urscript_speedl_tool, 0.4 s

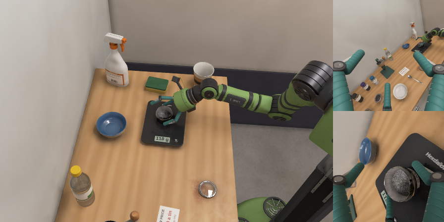R 11 1053 828, -80 60 -1, 29 40 87, 100. L 339 646 197, -77 10 63, 63 -2 78, 102. Camera 1120, 3 79 62, 100 -4 0

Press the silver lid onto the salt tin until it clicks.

speedl(in_tool([-0.031, -0.106, -0.116, 0.23, -0.11, -0.18]), a=5) # right
rq_move(4) # right
speedl(in_tool([0.000, 0.000, 0.000, 0.00, 0.00, 0.00]), a=5) # left
rq_move(0) # left
